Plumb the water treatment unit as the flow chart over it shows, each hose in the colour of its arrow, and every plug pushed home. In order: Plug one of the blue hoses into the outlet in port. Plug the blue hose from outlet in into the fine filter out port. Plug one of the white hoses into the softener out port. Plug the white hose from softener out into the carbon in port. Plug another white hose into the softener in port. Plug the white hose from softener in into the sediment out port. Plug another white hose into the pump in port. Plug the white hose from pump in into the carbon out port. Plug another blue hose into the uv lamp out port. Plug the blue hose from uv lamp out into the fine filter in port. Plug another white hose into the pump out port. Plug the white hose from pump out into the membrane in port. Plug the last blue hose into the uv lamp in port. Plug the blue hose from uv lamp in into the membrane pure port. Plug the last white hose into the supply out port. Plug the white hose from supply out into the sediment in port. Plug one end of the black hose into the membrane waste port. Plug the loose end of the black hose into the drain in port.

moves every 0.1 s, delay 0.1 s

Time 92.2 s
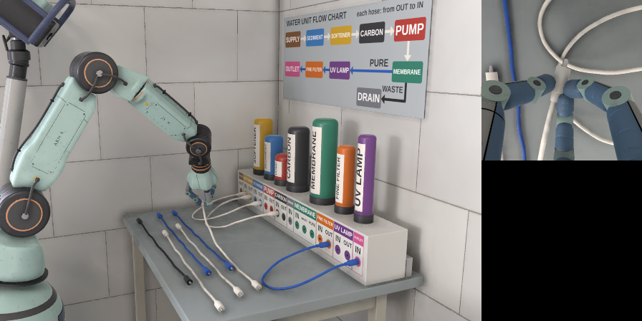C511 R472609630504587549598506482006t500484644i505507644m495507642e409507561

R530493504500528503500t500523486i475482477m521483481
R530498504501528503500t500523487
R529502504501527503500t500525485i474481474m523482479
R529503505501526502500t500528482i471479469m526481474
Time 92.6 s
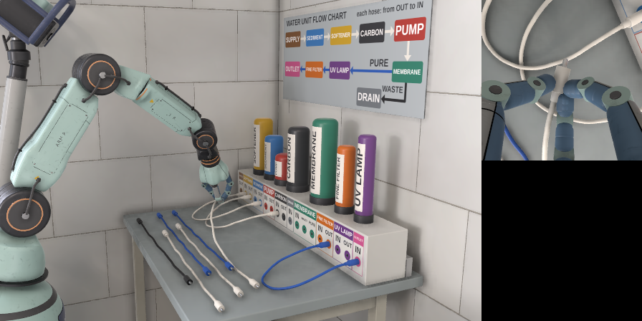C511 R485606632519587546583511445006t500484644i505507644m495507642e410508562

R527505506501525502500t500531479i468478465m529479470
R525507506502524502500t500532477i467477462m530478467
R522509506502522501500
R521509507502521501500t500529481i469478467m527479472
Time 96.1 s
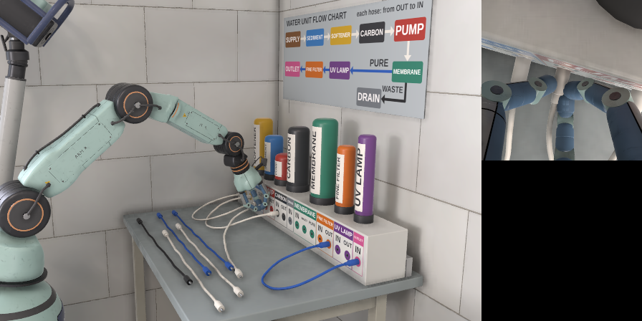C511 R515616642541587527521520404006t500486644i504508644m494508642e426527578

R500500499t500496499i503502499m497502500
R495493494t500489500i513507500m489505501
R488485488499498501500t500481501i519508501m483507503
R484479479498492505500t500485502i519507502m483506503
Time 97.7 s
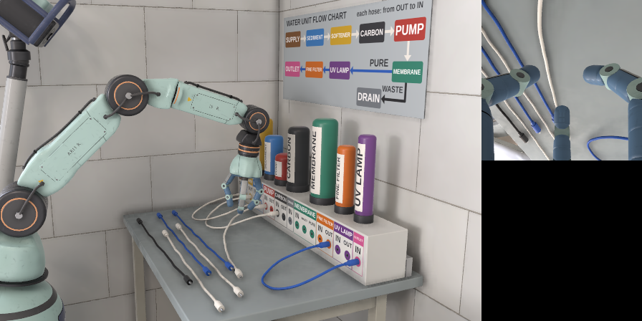C511 R500601588486599498588512454050t500467647i528516646m472517646e428521561

R496505451484474503500
R495507451484474501500
R495510452484474500500
R495516453484473498500
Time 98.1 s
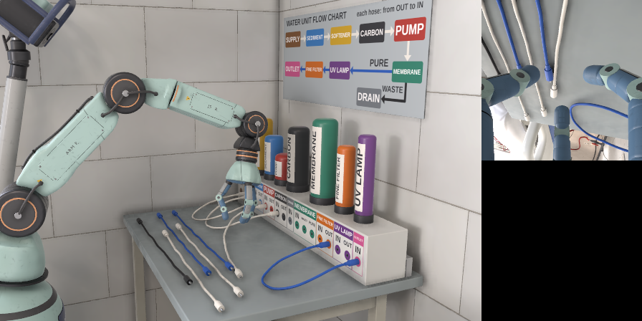C511 R498603566488595471599509487050t500467647i528516646m472517646e426518559

R496522458484474497500
R498523469487479497500
R499521482492486497500
R500513492496493498500
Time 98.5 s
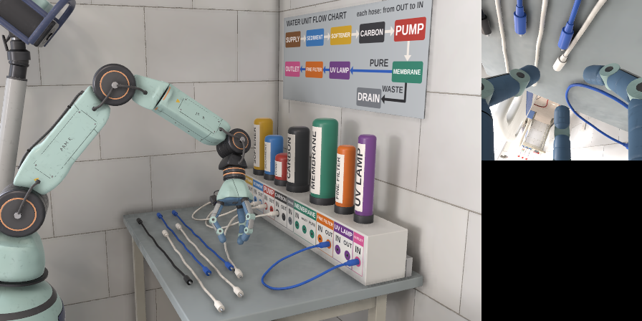C511 R497611548506587450597506522050t500467647i528516646m472517646e422514557

hold
hold
hold
R502504490500499500500t500505500i496498500m503498500
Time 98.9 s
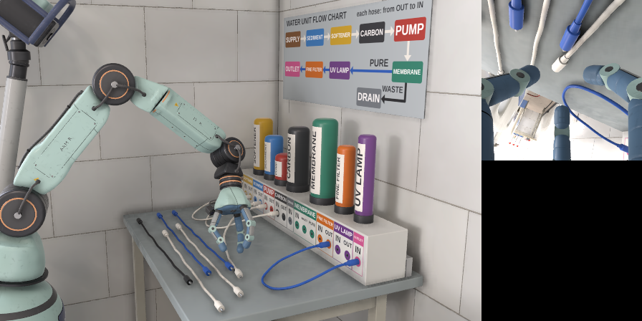C511 R498614546511585448596505527050t500467647i528516646m472517646e421514558

R504509482
R504515484500499501500t500505500m503498500
R503518491500498501500t500505500i496498500m503498500
R501517496t500505500i497498500m503498500
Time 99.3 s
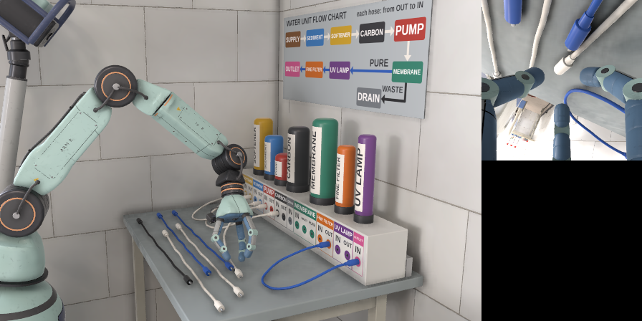C511 R499619540511585448596506529041t500472647i525514646m475515646e423515556

R500514499t500505500i497498500m503498500
R500510501t500505500i496498500m503498500
R500509501t500505500i496498500m503498500
R500512500t500505500i496498500m503498500
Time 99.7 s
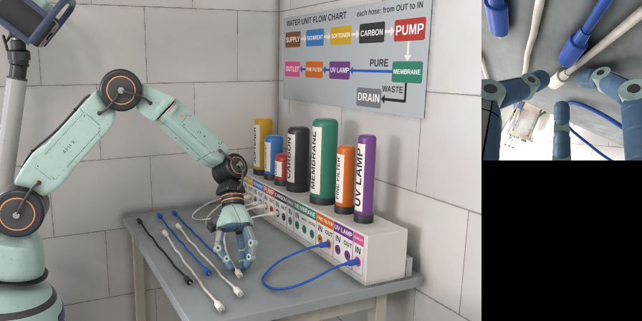C511 R499624540511585448595506530031t500479647i520512646m478513646e426517556

R500515499t500505500i498498501m503498500
R500513499t500505500i501499503m503498501
Rt500501500i505500505m503498500
Rt500507497i502498501m508495496
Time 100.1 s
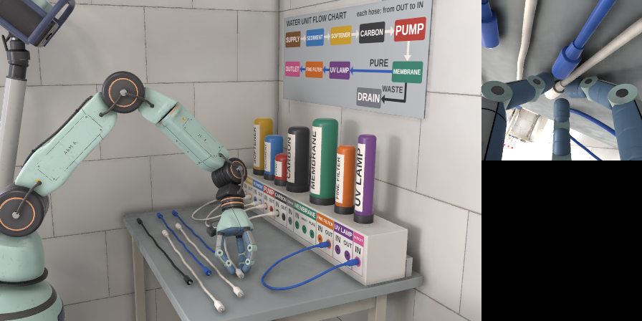C511 R499627540511585448595505530017t500483647i507508642m481511647e428519557

R500508498t500522488i485488489m525485483
Rt500533478i473481474m537479468
Rt500534476i472480471m534479468
Rm529479471
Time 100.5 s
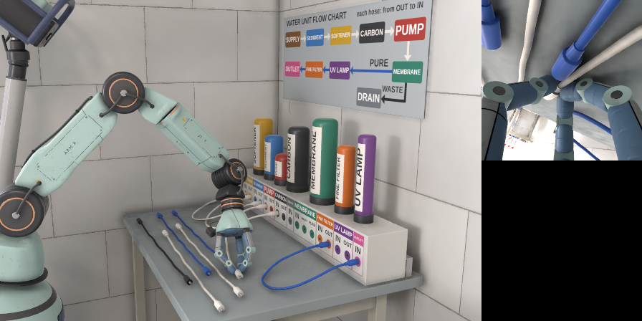C511 R499628540511585448595506530004t500487644i503505640m494508641e428519557

Rt500532476i473481471m528479470
Rt500532477
hold
Rt500531478i474481472m528480471
R502501500t500524486i481486483m521484482
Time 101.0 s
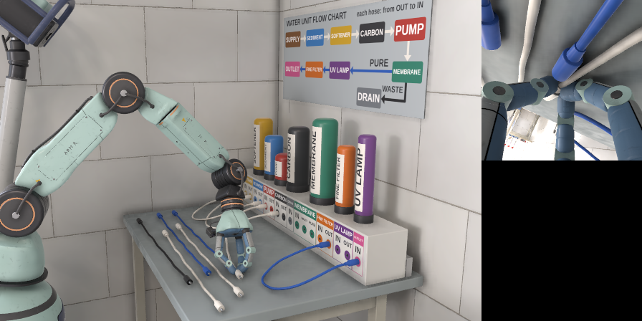C511 R499628540511585448595506530003t500488644i503505640m494509641e428519557

R502496500t500507497i498496498m505494497
Rt500493502i512504505m491502504
R499497499t500491502i515505506m490503504
R500499498t500491502i516505506m490502504
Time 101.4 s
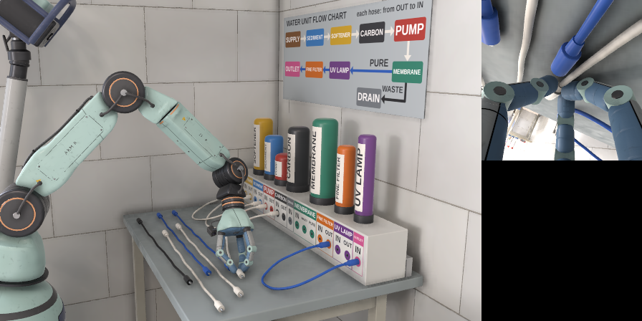C511 R500627540511585448595506530006t500486645i505506641m493509643e427519557

R501500496500501500500t500495502i512504505m494500503
R502501495500502500500t500500501i512504504m497499501
R502502494i512505504
R501503495499501500500i511506505
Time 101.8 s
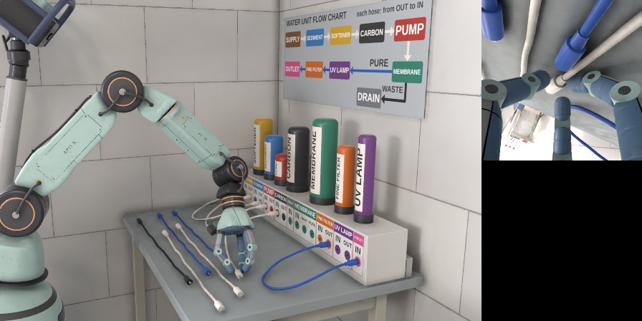C511 R500626539511585448596505528022t500478647i514507644m483510647e427518556

Ri511507505
Ri511507505
Ri512507505
Ri513507505
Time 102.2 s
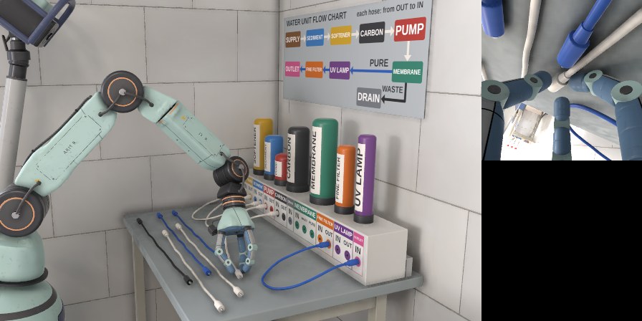C511 R500626538511585448596505528022t500480647i515508645m483510646e427518556

R500505499t500506499i502501503m504497500
R499507501500498500500i500500502
R498510502t500506500i499500502
R499511500t500499500i505502502m504498500
R500510499m502499500
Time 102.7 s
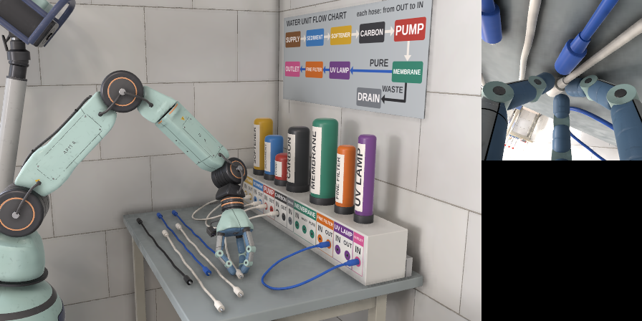C511 R499627539512585448595505530013t500483647i507508643m486508647e427518556

R500510498t500515493i492491495m517490490
Rt500528483i477483481m531482473
R500509499t500537473i468478467m539477458
Rt500536474m534477462
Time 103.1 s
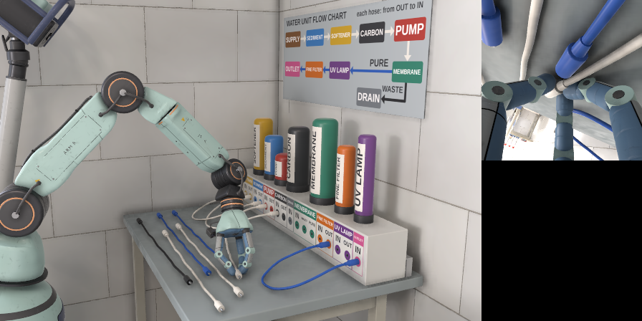C511 R499627539511584448595505529007t500485645i505507642m494508644e428519556

Rt500535475
Ri470478468m532476464
R502506500500500500500
R502493501500498500500
R502477504500495500500
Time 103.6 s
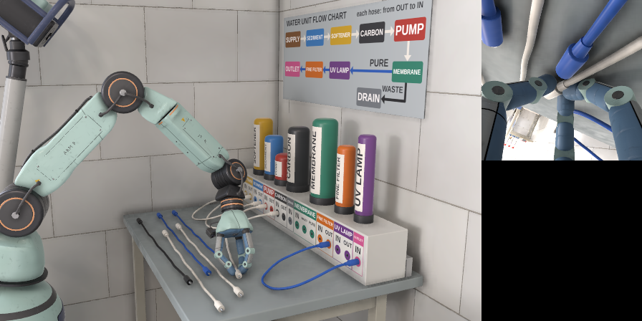C511 R499627539511585448595506530006t500485645i504507642m495508644e428519556

R501464513500486501500t500532478i472479471m530477467
R502462523501476502500t500528483i477482478m525480475
R504469531500472502500t500525485i479483481m523481478
R505477537500471503500t500528482i476481477m526479474
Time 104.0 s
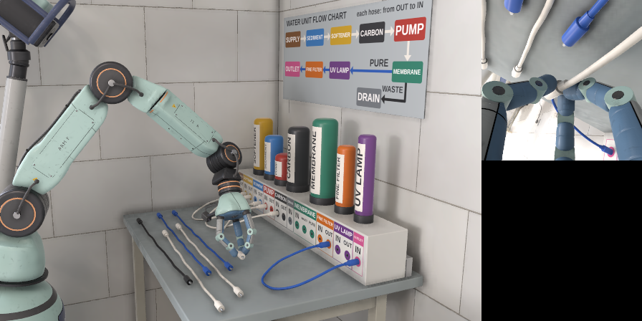C511 R500615544520585451587507549006t500486645i505508642m495508644e419512556

R506484542500471503500t500532478i473479472m529478468
R506489544500471502500t500534475i470478467m532476463
R506494545499471502500
R506498545499471502500t500534475
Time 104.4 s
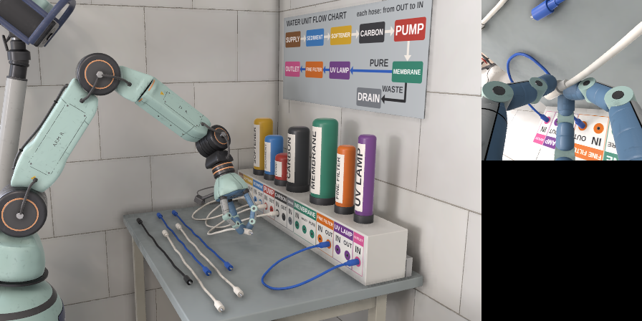C511 R503607562536586463558510581006t500486645i505508642m495508644e412507557

R507500544499471502500
R508501544499471502500
R509503544499471502500
R511505544499471502500
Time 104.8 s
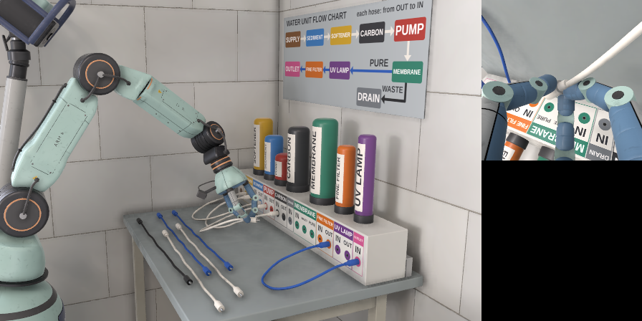C511 R506606582546586479518514597006t500486645i505508642m495509644e411508560

R513507543499471501500
R515509541499471501500
R518512536498472501500
R520515530499475500500
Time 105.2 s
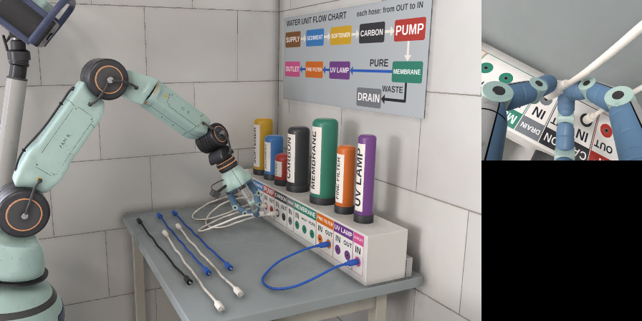C511 R511609601549587498475517595006t500486645i505508642m495509644e415511564

R519515520500481500500
R515513510500488500500
R509508504500494500500t500532478i472479471m530477467
Rt500528483i477482478m525480475
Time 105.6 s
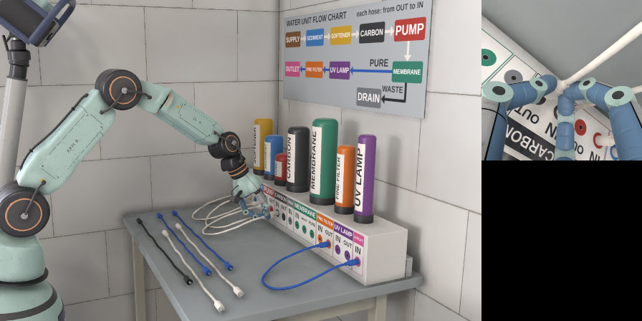C511 R518615611548587510449518584006t500486645i505508642m495509644e422518568

Rt500525485i479483481m523481478
hold
hold
R503500501500501500500
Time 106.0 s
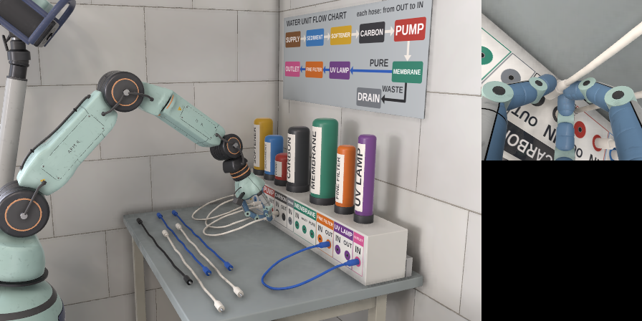C511 R519616612548587511448518583006t500486645i505508642m495508644e423519568

R507500502500502501500
R508501503501502502500
R508501503501502502500
R508500502
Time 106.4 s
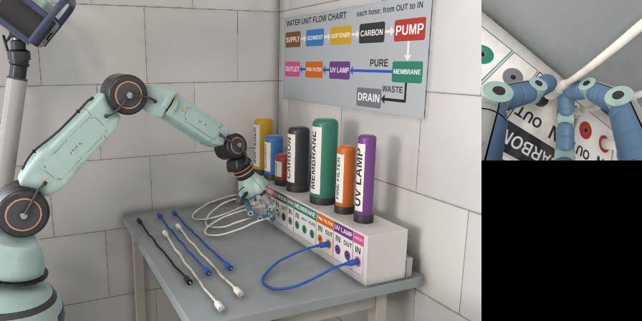C511 R522616613547588510449517585006t500486645i505508642m495508644e425520569

R507500502
R506500502
R505500502
R505500502
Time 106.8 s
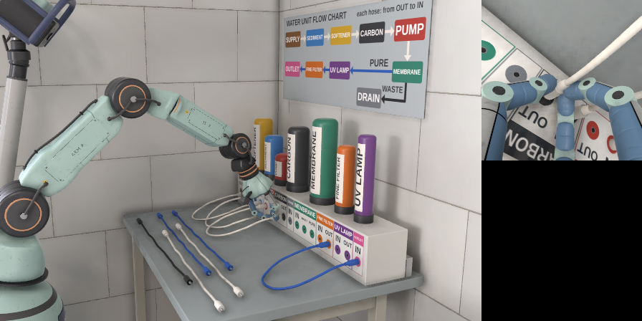C511 R524616614546588510450516585007t500486645i505508642m495509644e427523569

R505500502t500527483i477482479m525480476
R507500503t500530480i474480474m528478471
R508500503500500499500t500533476i471478469m530477466
R508500504t500534475i469478467m531476464
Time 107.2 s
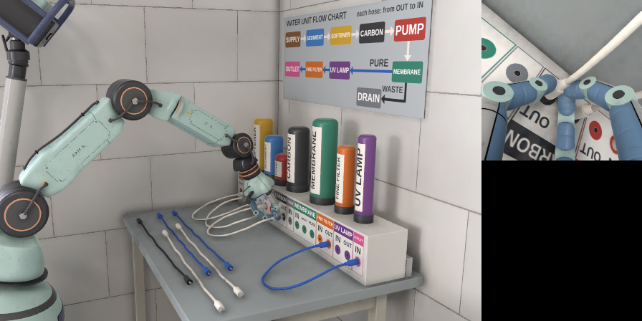C511 R526616614546588510450516585006t500486645i506508642m496509643e428524570

R509500505
R510499505
R511499506
R511500506
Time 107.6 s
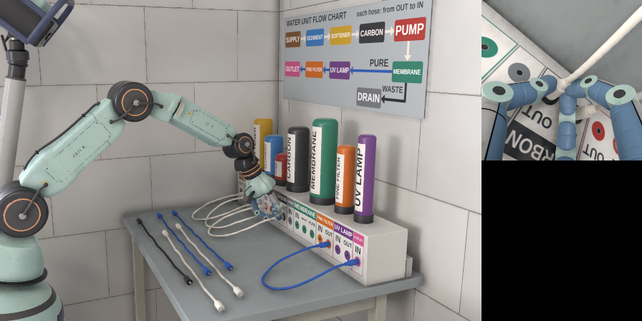C511 R527616614546588510450517585007t500486645i507508643m497509643e429525571

hold
R508500504
hold
R507500504t500532477m529476465
R504500502t500522486i477483480m520482478
R500500501t500499498i501497498m497495497
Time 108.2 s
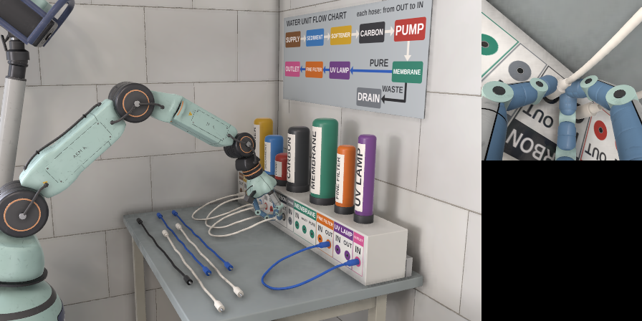C511 R527616615546588509451517585007t500487644i507508643m497509643e429526571

R500500501t500482502i519507504m477507503
R499499500t500480502i524510504m477510503
R492492497500500500500t500481502i526510504m478509504
R485483494500502500500t500493501i512505502m479508504
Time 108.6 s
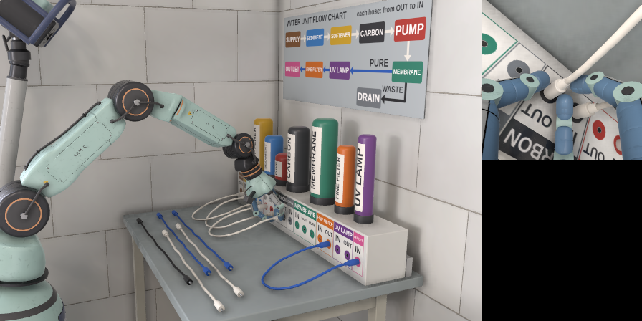C511 R527616614546588510450517585028t500473646i519512645m488511643e428525570

R478478488501510500500i503501500m483504502
R473477481501519500500t500502500i498500500m494501501
R471479476502525499500m501499500
R471483472502528499500m504498500
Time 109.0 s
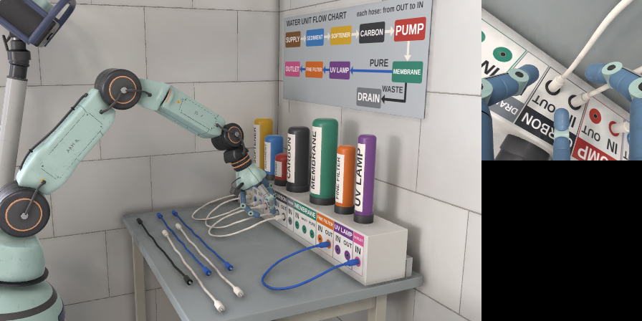C511 R518608609548588504463516592055t500466647i530517646m467518647e420516567

R472487467502530499500
R474491464501530499500i499499500
R475495462501530498500
R477498461501531498500
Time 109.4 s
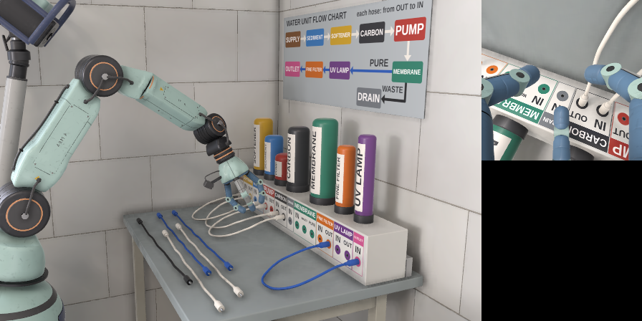C511 R506602595548587487505512599051t500467647i529517646m470517647e410508562

R478500460501531498500
R479503459501531498500
R480507459500530498500
R482510460500530498500
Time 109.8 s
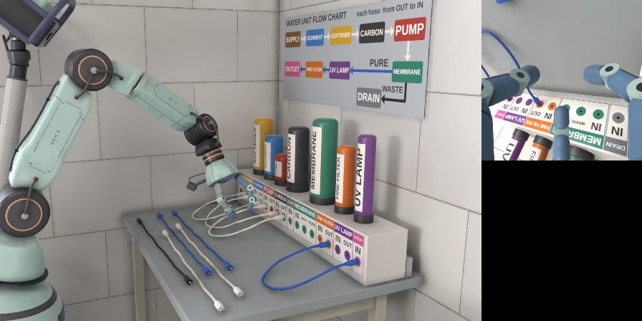C511 R497602577541586469548508587051t500467647i529516646m471517647e406505559

R485517463500530498500
R488523466499529498500
R494524477499523498500
R498521487499516499500
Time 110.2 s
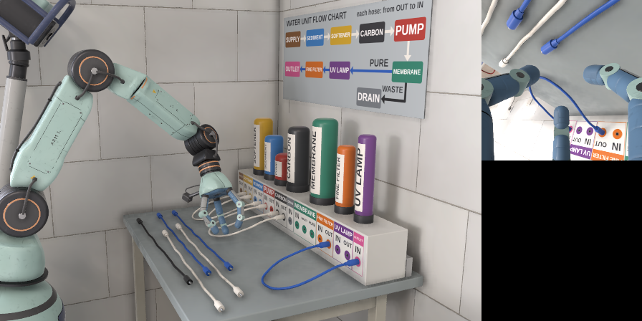C511 R490609560527585455581506558051t500467647i529516646m471517647e409506558

R500513494500508499500
hold
R500500500500500500500
hold
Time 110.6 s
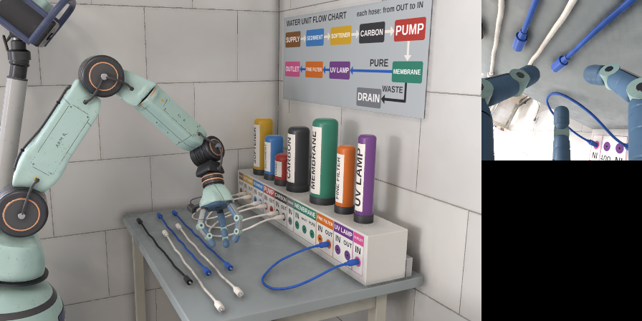C511 R489615556521585451589505545051t500467647i529516646m471517647e413509559

R501501499t500505500i496498500m505498500
R504504491
R507508484500501500500t500505500i496498500m505497500
R507513486500502501500t500505500i496498500m505497500
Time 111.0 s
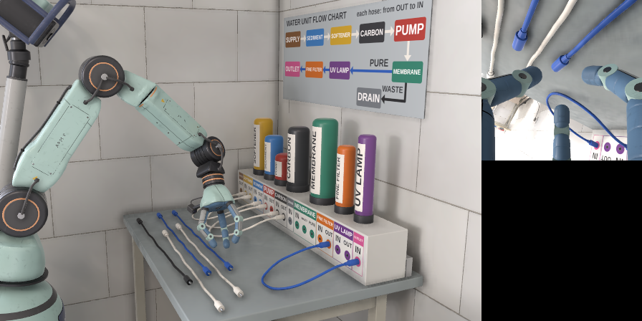C511 R490615555521585451589505545044t500470646i526515646m474515647e414509559

R505517492t500505500i496498500m505497500
R502517497500501500500t500505500i496498500m505497500
R500514499t500505500i496498500m505497500
R500510500t500505500i496498500m505497500
